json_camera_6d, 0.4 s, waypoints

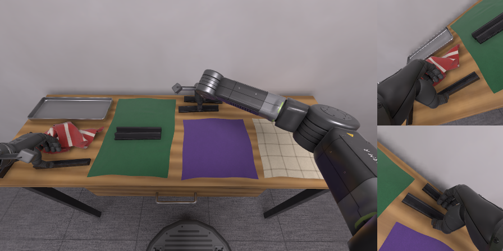R 44 -94 725, 0 58 81, -5 -81 58, 38, tips 15 21 124, 21 73 125, 4 74 125, -13 74 121, -28 75 109. L -441 100 546, 0 58 81, 9 81 -58, 37, tips 15 -21 124, 21 -73 125, 4 -73 125, -12 -74 122, -27 -76 109. Base. Head 0 50. Camera 1378, 0 -61 -79
{"right": {"position": [0.044, -0.094, 0.725], "rotation": [-0.999, 0.038, -0.032, -0.049, -0.813, 0.580], "gripper": 0.038, "thumb": [0.015, 0.021, 0.124], "index": [0.021, 0.073, 0.125], "middle": [0.004, 0.074, 0.125], "ring": [-0.013, 0.074, 0.121], "little": [-0.028, 0.075, 0.109]}, "left": {"position": [-0.441, 0.100, 0.546], "rotation": [0.996, -0.072, 0.053, 0.089, 0.812, -0.577], "gripper": 0.037, "thumb": [0.015, -0.021, 0.124], "index": [0.021, -0.073, 0.125], "middle": [0.004, -0.073, 0.125], "ring": [-0.012, -0.074, 0.122], "little": [-0.027, -0.076, 0.109]}, "base": [0.000, 0.000, 0.000], "head": [0.000, 0.872]}

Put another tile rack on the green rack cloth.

{"right": {"position": [0.044, -0.094, 0.725], "rotation": [-0.999, 0.037, -0.032, -0.048, -0.820, 0.570], "gripper": 0.038, "thumb": [0.015, 0.021, 0.124], "index": [0.021, 0.073, 0.125], "middle": [0.004, 0.074, 0.125], "ring": [-0.013, 0.074, 0.121], "little": [-0.028, 0.075, 0.109]}, "left": {"position": [-0.441, 0.113, 0.565], "rotation": [0.997, -0.064, 0.049, 0.081, 0.808, -0.583], "gripper": 0.037, "thumb": [0.015, -0.021, 0.124], "index": [0.021, -0.073, 0.126], "middle": [0.004, -0.074, 0.125], "ring": [-0.012, -0.074, 0.122], "little": [-0.027, -0.076, 0.109]}, "base": [-0.001, 0.000, 0.000], "head": [0.001, 0.872]}
